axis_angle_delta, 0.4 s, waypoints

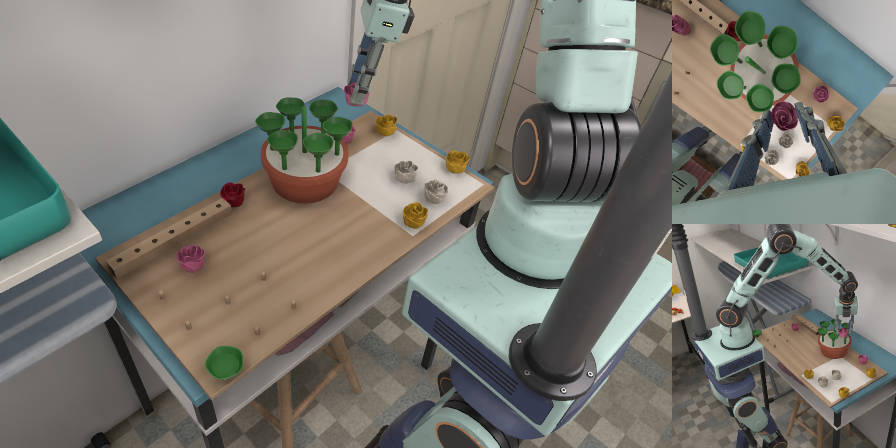R 505 -148 997, 15 18 -97, 79 -62 0, 41. Base. Camera -146 531 1586, 50 -49 -72, -67 -74 3

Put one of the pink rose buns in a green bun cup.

position: -1.6 8.0 3.7; rotation: 0.11 0.02 0.99 3.8; gripper: 3.9
base: 0.0 0.0 0.0
